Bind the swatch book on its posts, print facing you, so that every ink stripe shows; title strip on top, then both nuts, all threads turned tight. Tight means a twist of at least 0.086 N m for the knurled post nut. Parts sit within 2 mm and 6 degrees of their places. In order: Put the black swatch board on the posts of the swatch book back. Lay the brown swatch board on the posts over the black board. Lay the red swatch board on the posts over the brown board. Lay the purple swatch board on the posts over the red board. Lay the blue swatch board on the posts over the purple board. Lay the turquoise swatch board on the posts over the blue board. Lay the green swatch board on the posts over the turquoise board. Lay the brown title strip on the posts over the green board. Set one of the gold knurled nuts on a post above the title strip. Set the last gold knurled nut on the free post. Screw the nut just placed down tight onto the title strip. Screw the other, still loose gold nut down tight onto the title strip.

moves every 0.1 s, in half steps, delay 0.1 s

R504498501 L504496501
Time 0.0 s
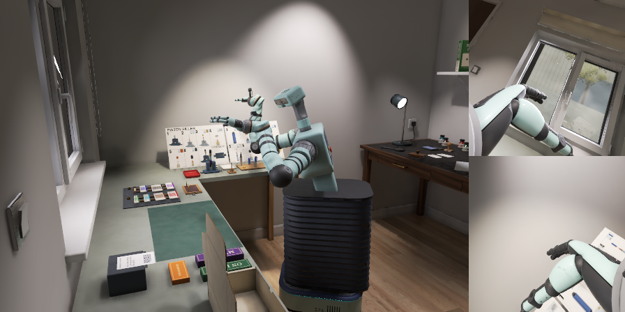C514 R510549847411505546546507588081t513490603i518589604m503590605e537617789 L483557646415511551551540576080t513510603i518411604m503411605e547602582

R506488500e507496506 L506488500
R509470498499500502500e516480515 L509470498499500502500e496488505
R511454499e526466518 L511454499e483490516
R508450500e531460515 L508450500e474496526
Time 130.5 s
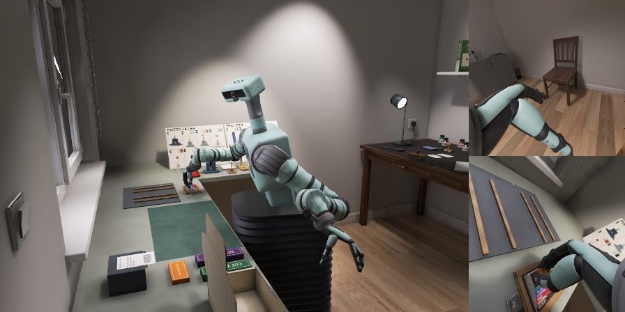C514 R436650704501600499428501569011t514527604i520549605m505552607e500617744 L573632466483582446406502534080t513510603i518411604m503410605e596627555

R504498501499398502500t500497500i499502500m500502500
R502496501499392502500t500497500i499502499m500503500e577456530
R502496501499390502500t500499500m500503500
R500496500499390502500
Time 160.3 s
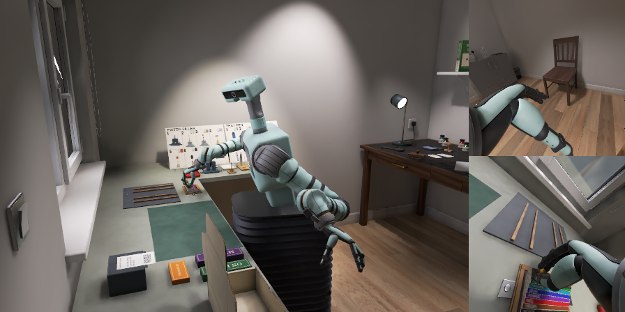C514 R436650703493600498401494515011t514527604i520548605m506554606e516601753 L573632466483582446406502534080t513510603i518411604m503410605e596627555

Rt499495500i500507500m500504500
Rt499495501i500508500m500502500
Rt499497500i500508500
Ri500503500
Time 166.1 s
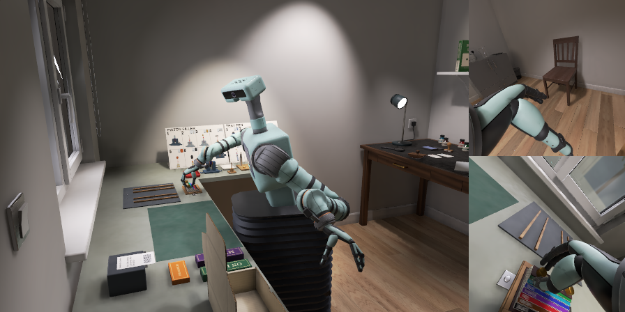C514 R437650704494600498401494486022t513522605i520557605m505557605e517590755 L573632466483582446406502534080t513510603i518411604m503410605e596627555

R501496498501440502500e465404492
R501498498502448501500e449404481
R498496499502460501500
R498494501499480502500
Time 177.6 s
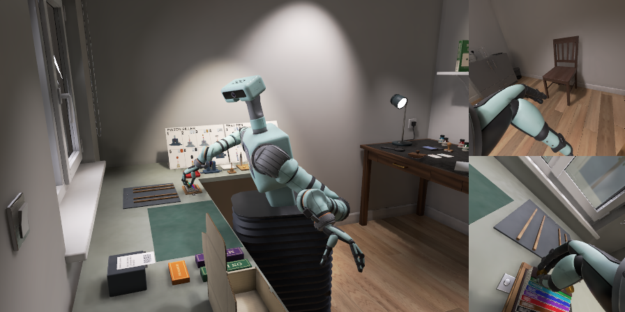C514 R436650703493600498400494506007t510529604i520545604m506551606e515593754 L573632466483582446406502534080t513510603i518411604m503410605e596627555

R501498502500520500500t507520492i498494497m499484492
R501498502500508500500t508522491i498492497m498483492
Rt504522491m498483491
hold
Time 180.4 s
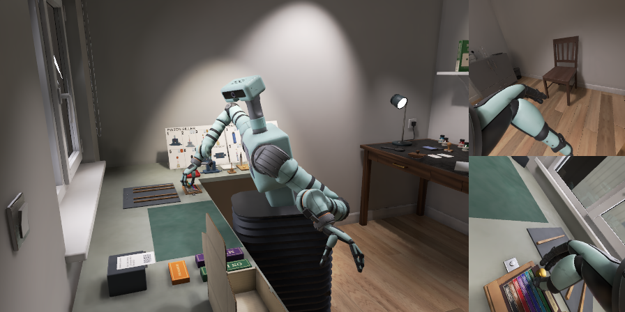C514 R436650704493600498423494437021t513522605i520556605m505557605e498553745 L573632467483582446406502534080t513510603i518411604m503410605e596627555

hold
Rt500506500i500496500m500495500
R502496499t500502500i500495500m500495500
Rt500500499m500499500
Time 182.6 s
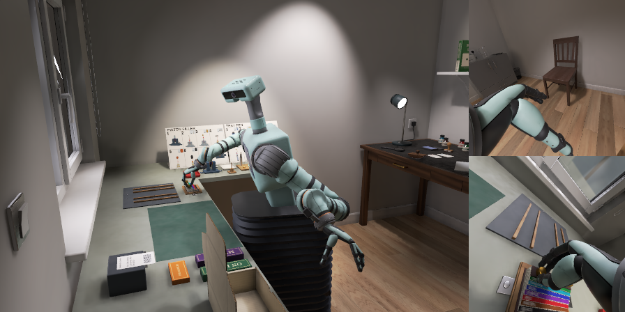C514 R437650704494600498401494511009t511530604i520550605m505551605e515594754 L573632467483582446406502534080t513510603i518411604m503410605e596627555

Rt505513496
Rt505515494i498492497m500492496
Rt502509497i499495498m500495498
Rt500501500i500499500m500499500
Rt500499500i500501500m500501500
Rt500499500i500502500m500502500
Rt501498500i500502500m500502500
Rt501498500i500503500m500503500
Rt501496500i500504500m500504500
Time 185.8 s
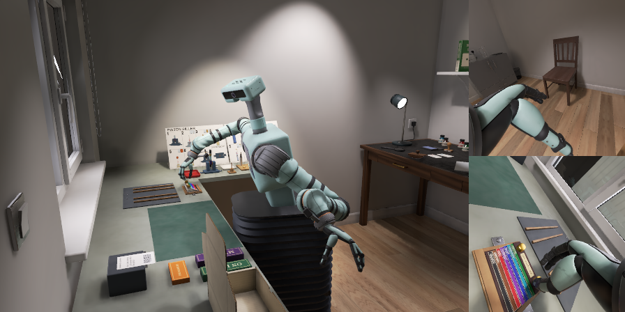C514 R432645720499600499425499434024t512521605i520558605m506558606e514578755 L573632467483582446406502534080t513510603i518411604m503410605e596627555

R498514506500472500500
R499512502502476499500
R500506500502480499500
hold
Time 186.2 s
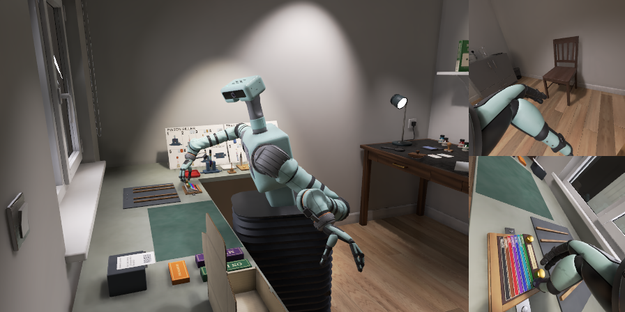C514 R431649722500600500443500418024t512521605i520558605m506558606e510587754 L573631467483582446406502534080t513510603i518411604m503410605e596627555

R502498499500498500500
hold
hold
R500496500500460500500t500502500i500498500m500498500
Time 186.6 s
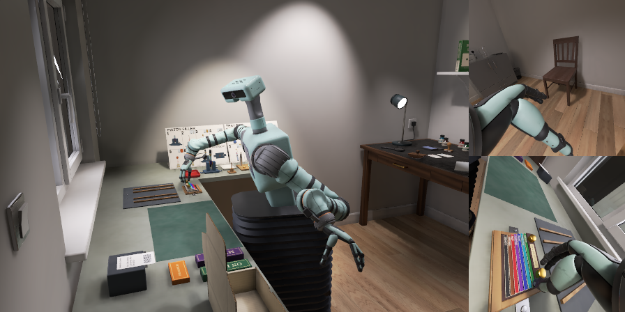C514 R431649722500600500446500416024t512521605i520558605m506558606e510587754 L573632467483582446406502534080t513510603i518411604m503410605e596627555

R500496500500420500500t501505499m500497499
R500498500500408500500t500501500m500499500
R501498498500406500500t500502500i500498500m500497500
R501496498500406500500t500503500i500495500m500495500
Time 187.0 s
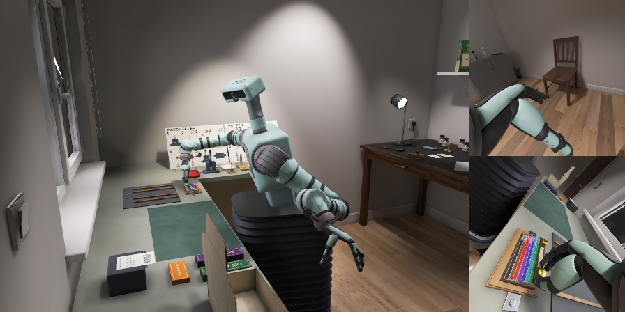C514 R431650722500600500508500400020t513523604i520556605m506556605e497597750 L573631467483582446406502534080t513510603i518411604m503410605e596627555

R501494498502412501500t500504500m500494500
R501494498502446499500t500504500i500495500m500494500
Rt500499500i500495500m500494500
Ri500495500m500499499
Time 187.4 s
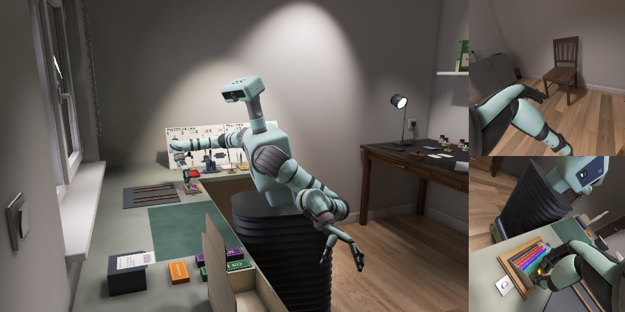C514 R430649722500600500548500412012t513525605i520551606m506550606e488598746 L573632466483582446406502534080t513510603i518411604m503410605e596627555

R504496501500508500500t500504499i500499499m499498498
R502498501500546500500t501510498i499499499m499497498
R502498501502586501500t501512497i499498498m499495498
R504498501502602501500t501512497i499496499
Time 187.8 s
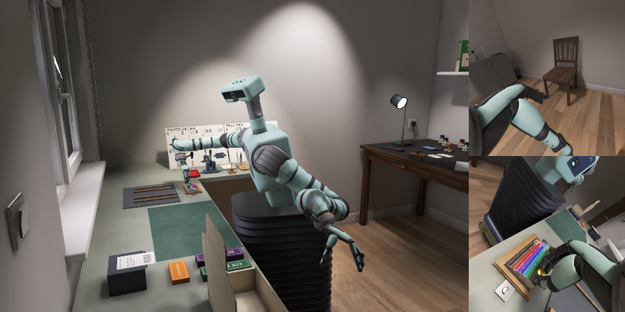C514 R431649722501600500525500403011t513526604i520550605m505549605e491598747 L573632466483582446406502534080t513510603i518411604m503410605e596627555

R502498499499606502500m500494498
R502496501499608502500
R502496501499606502500
R502498501499592502500i499495498m500493497e532410505
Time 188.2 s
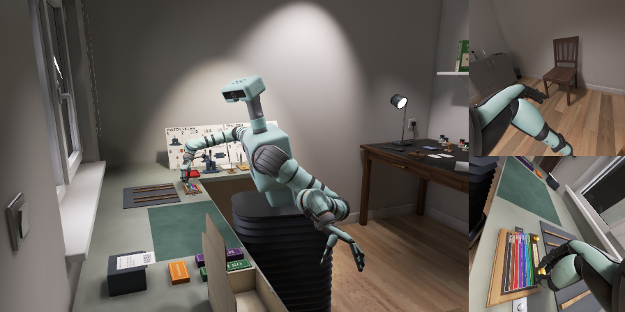C514 R431649722501600501439501421010t512528604i520550606m505550606e511585754 L573632467483582446406502534080t513510603i518411604m503410605e596627555

R502498501499578502500
R502498501501572502500e488404484
R503500497500564500500
R504500493498558499500e510508503
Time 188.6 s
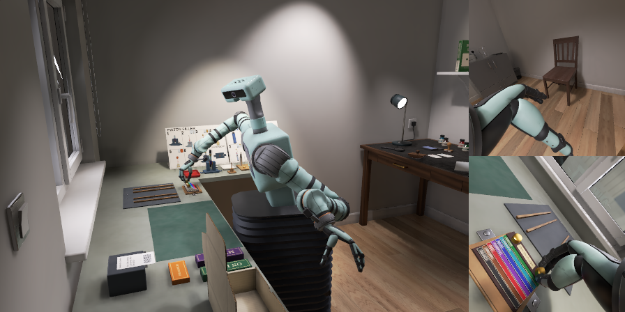C514 R431650722501600501406501465009t513528604i520550605m506550606e510566752 L573632466483582446406502534080t513510603i518411604m503410605e596628555

R503498497499560502500e530554517
R502498501499568502500
R502498499499586502500
R501498498502604501500
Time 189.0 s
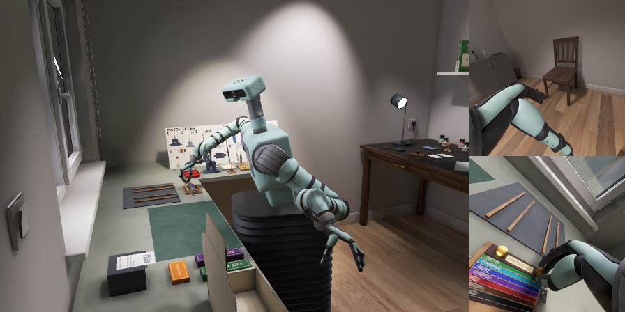C514 R431650722501600500400501509010t512528604i520551605m506550606e513575754 L574631467483582446406502534080t513510603i518411604m503410605e596627555

R501498498502608501500
R501498498501590502500t501505499i499496499m500496499
R501496498501548502500t500501500i500499500m500499500
R501498498500498500500t501500500i500501500m500502500
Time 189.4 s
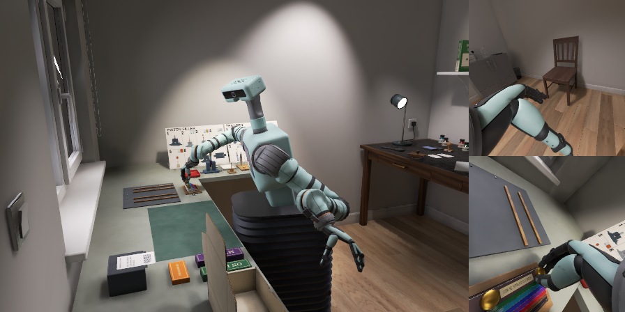C514 R431649722500600500431500572011t512527605i520551605m506550606e503590753 L573632466483582446406502534080t513510603i518411604m503410605e596627555

R502498501501444498500t500499500i500502500m500502500e535462510
R504498501500406500500t501499500i500503500m500503500
R502496499500392500500t500498500i500503500m500503500
R501496498500398500500t500497500i500504500m500504500e525430499
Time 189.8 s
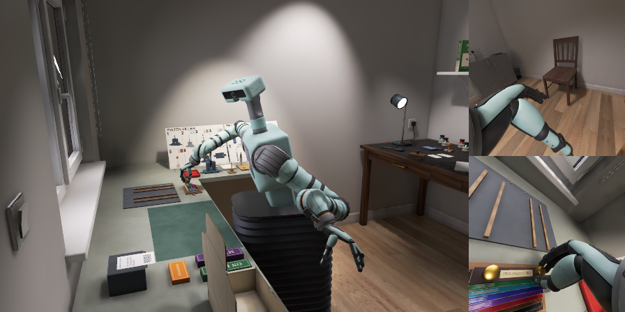C514 R431650722501600501402501520016t513525605i521554606m506553606e511577754 L573631467482582446406502534080t513510603i518411604m503410605e596627555

R501496498498420501500e502442492
R500494500498436501500
R500496500500442500500i500500499m500502500e481462488
R498496501500444500500i500499500e492498498
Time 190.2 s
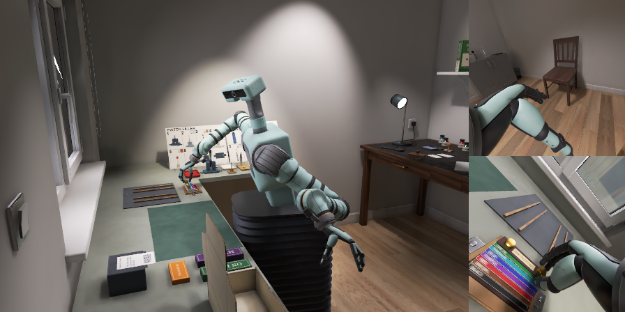C514 R431650722501600501404501472021t512523605i521557606m506556606e510567753 L573632467483582446406502534080t513510603i518411604m503410605e596627555

R499496504499440502500m500500499e511550512
R500496500498434501500e522592519
R501496496498424499500
R502496494500408500500
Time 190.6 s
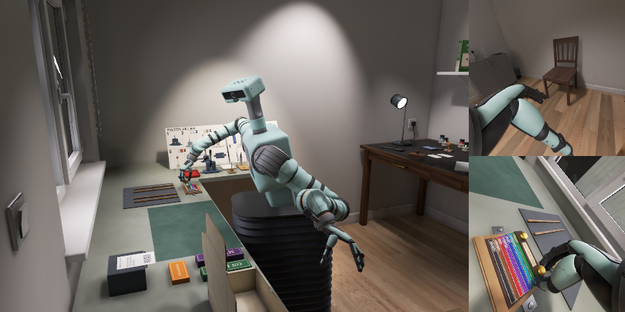C514 R431650723500600501428501431020t512523605i521556606m506556605e512576754 L573631467482582446406502534080t513510603i518411604m503410605e596628555

R501496496500396500500
R501496496501392498500
R501496498501392498500
R502496501502394499500
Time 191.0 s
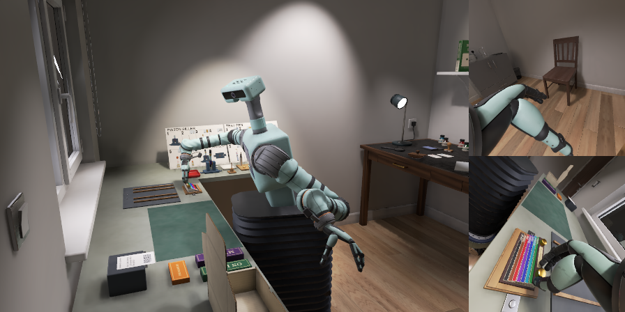C514 R431649722500600500499500400020t512523605i521556606m506556605e501594752 L573631467483582446406502534080t513510603i518411604m503410605e596628555

R502496501502410499500
R501496502502452499500
hold
hold
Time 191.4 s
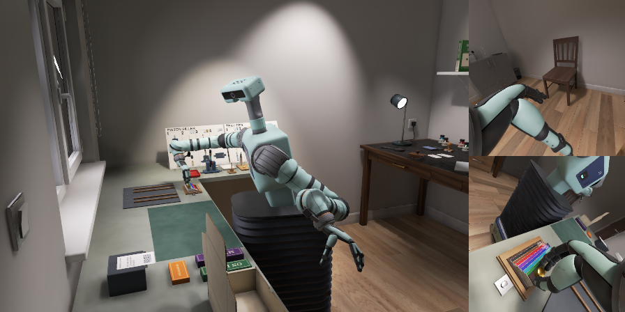C514 R430649722500600499549499413020t512523605i521556606m506556605e488598746 L573632466483582446406502534080t513510603i518411604m503410605e596628555

hold
hold
R502498499t500503500i499497500m500499501
Rt500506500i499494500m500496501
Ri500494500m500495500
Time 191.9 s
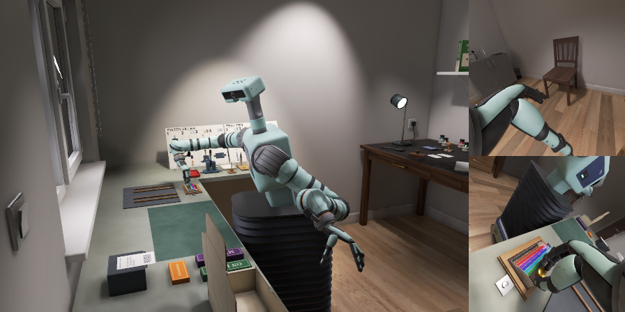C514 R431649722500600500549500413020t512523605i520555606m506556605e488598746 L573631467483582446406502534080t513510603i518411604m503410605e596628555

Rt500506500i500494500m500494500
Rt500500499i500494499m500494499
R502498499500508500500t501504499i500498499m500499499
R502498499502546501500t501508497i499497498m499497498
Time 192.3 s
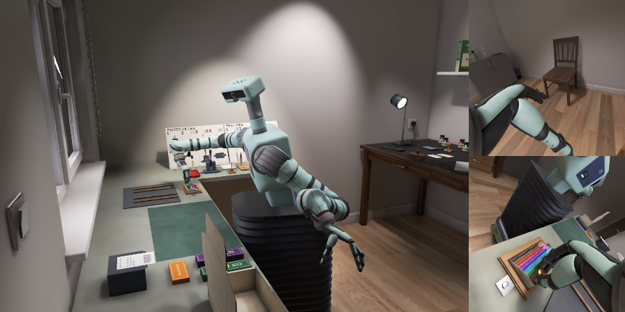C514 R431649722500600500548500413011t512526605i520549606m506551606e488598746 L573631467483582446406502534080t513510603i518411604m503410605e596628555

R502496501502586501500t502514496i499497498m499497498
R504496501499604502500t502515496i499495499m499495498
R502496501499606502500t502513497i499495499
R502496501499606502500
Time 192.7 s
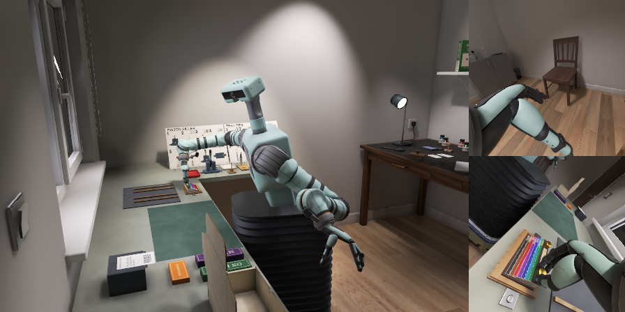C514 R431650722501600501495501400010t512528604i520549605m505551605e500594751 L573631467483582446406502534080t513510603i518411604m503410605e596628555

R502496501499606502500i498494498
R501496498499592502500
R500498500501576502500
R500498500501568502500
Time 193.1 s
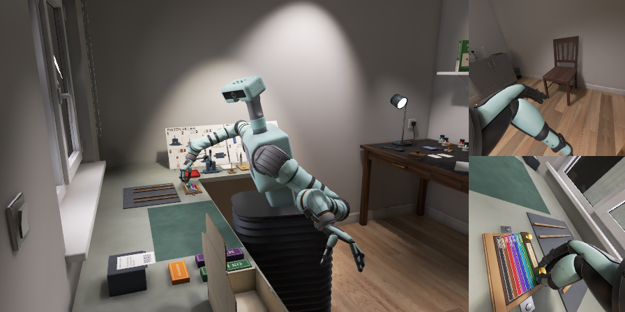C514 R431650722501600501422501437009t512529605i520550606m505551605e511573754 L574632466483582446406502534080t513510603i518411604m503410605e596628555

R501498496499562502500
R504500495498556499500e506494502
R502498499498556501500e521536512
R502498501499560502500e525562515
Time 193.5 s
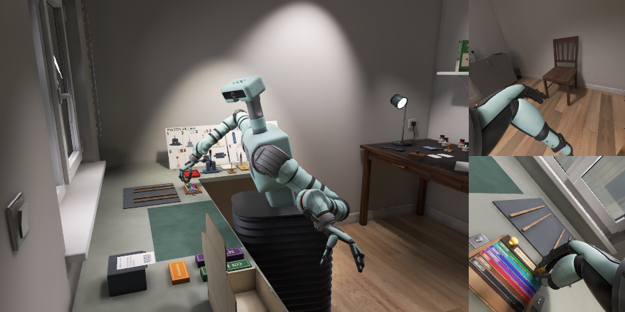C514 R431650722501600501404501474009t512529605i520550606m505551605e510566752 L573632466483582446406502534080t513510603i518411604m503410605e596627555

R500498500502578501500e509572513
R500498500502598501500t501510496i499492497
R500498500501608502500
R500498500502602501500t500508497i499494498m500496498
